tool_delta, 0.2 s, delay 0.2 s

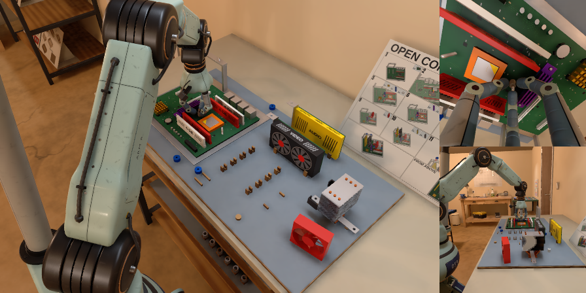R -88 681 829, 0 100 0, -63 0 78, 17, tips 0 -16 146, 14 8 146, -14 8 146. Base. Camera 726, -3 71 70, 100 4 0

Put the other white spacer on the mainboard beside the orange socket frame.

R500500484500500500501t500500500i500500501m500501501 B500500500
